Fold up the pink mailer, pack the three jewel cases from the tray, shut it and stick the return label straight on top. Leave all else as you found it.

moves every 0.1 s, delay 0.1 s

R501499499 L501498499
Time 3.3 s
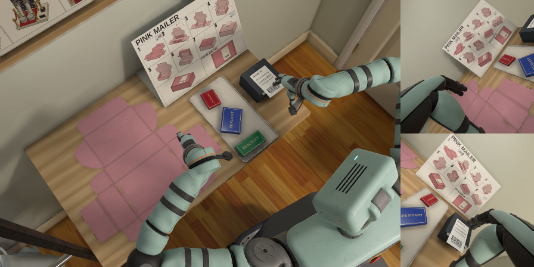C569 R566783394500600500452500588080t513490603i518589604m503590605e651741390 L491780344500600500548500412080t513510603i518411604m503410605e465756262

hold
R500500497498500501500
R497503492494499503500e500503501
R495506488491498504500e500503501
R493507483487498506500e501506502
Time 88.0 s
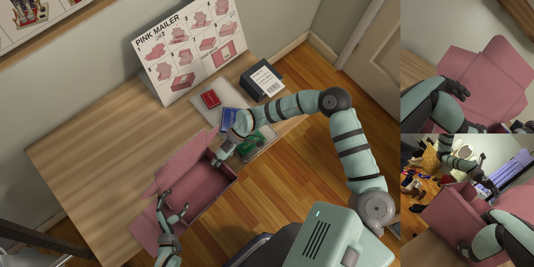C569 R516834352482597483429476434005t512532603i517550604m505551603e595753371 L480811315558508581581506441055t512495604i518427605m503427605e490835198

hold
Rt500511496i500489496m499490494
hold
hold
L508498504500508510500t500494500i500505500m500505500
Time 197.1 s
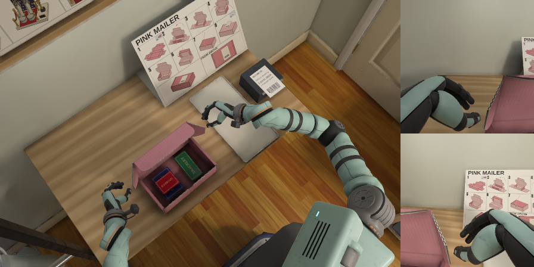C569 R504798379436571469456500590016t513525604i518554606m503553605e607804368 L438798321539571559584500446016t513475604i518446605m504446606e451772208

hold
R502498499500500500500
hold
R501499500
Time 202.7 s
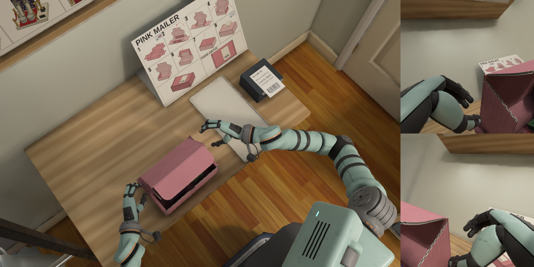C569 R506801364427567488440445558052t512506604i518572605m503569606e618817360 L451806320529566570544555430023t513479604i517443605m503444605e454782201

R502487497503504489500 L494503506490505504500
R502487496504504488500i500501500 L494503506490505504500
R502486495504504487500 L494503506489506504500
R502486496504505487500 L494504507488506505500
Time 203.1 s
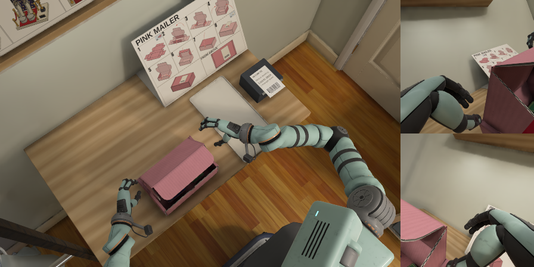C569 R506797363439579497435453560060t512503604i518575605m503576606e612809365 L447808323530576558536547419022t513478604i517443605m503443605e452758212

R501484495505506484500 L493506510486507506500
R500480493506507480500 L490508514482510507500
R498479491506508479500 L490507516483512509500e514476559
R494480489506507481500 L493507518487513509500e509497546
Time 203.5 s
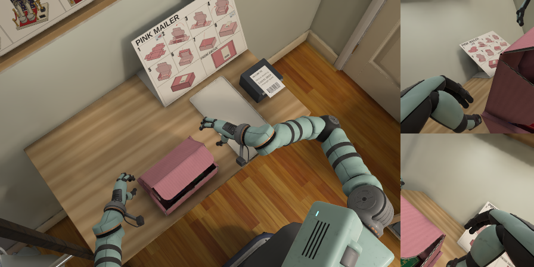C569 R507790361461592507430465563060t512503604i518576605m503576606e600795370 L443812327529588537522531407022t513478604i517443605m503443605e455741232

R488483483505505487500 L500510520495515508500e501517533
R481488478503503493500 L506511522504518507500e495530522
R475492474501501496500 L509511524510519506500
R472493473 L511509525514520505500
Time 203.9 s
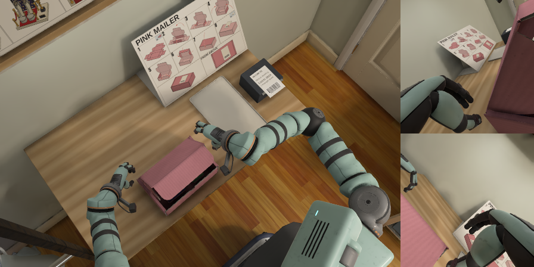C569 R502784355481597516429475566060t512503604i518576605m503576606e583781368 L442817336525594523495525403022t513478604i517443605m503443605e456746247

R472496472 L516510524516521504500
R472499472 L520511523515520504500
R471505473500500501500 L528512522514519505500
R471513473 L537513520512519505500
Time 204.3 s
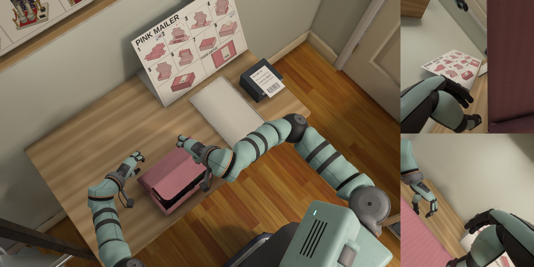C569 R488783343483597516429477567060t512503604i518576605m503576606e568775359 L448822347528590534464543417022t513478604i517443605m503443605e456762256

R480512480 L531510513508513503500
R493505492 L515503505504505501500
R500500498
L502498499
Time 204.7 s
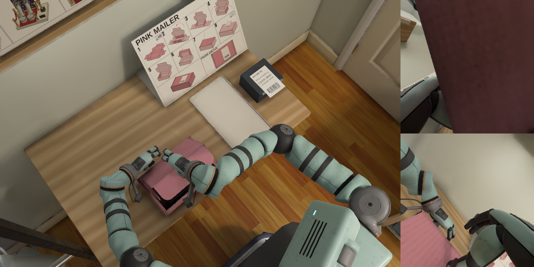C569 R479788335483597517429476567060t512503604i518576605m503576606e560776352 L459826354531586540447550432022t513478604i517443605m503443605e459769262

hold
hold
hold
L501499498
hold
